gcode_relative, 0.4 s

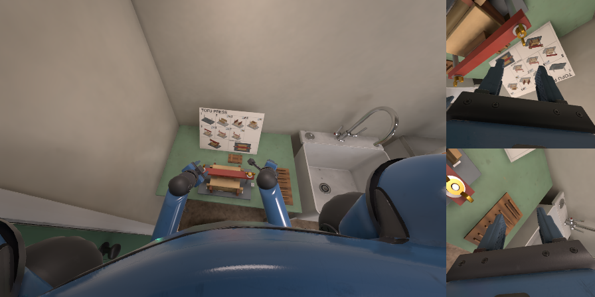R 391 -288 238, 55 -39 -74, 58 -47 67, 56. L 421 53 263, 61 -29 -74, 75 52 41, 56. Base. Camera 98 -10 943, 53 -7 -85, -14 -99 0

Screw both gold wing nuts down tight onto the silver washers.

M2
